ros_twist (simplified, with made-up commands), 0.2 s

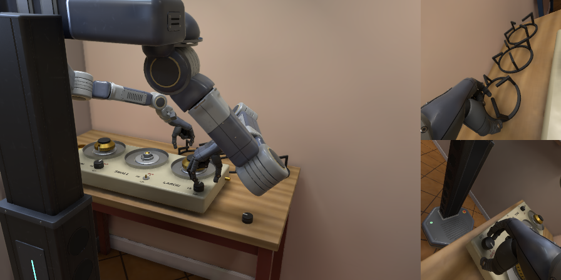R 313 -207 123, 1 -1 -100, -42 91 -1, 48, tips 15 15 124, 24 78 126, 7 78 125, -10 40 66, -21 39 60. L 643 30 77, 0 0 -100, -78 62 0, 38, tips 15 -10 124, 15 -83 126, 6 -44 74, -10 -40 66, -22 -39 59. Base. Camera -564 -544 637, 87 32 -37, 36 -93 3

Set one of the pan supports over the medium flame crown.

right_twist: {linear: {x: 0.005, y: -0.138, z: -0.024}, angular: {x: 0.01, y: -0.01, z: 0.63}}
right_gripper: {position: 0.048}
right_thumb: {thumb_x: 0.000, thumb_y: 0.000, thumb_z: 0.000}
right_index: {index_x: 0.000, index_y: 0.000, index_z: 0.000}
right_middle: {middle_x: 0.000, middle_y: 0.000, middle_z: 0.000}
right_ring: {ring_x: 0.000, ring_y: 0.000, ring_z: 0.000}
right_little: {little_x: 0.000, little_y: 0.000, little_z: 0.000}
left_twist: {linear: {x: 0.000, y: -0.002, z: -0.042}, angular: {x: -0.02, y: 0.01, z: 0.00}}
left_gripper: {position: 0.039}
left_thumb: {thumb_x: 0.000, thumb_y: 0.000, thumb_z: 0.000}
left_index: {index_x: 0.000, index_y: 0.000, index_z: 0.000}
left_middle: {middle_x: 0.000, middle_y: 0.000, middle_z: 0.000}
left_ring: {ring_x: 0.000, ring_y: 0.000, ring_z: 0.000}
left_little: {little_x: -0.001, little_y: 0.000, little_z: 0.006}
cmd_vel: {linear: {x: 0.000, y: 0.000}, angular: {z: 0.00}}
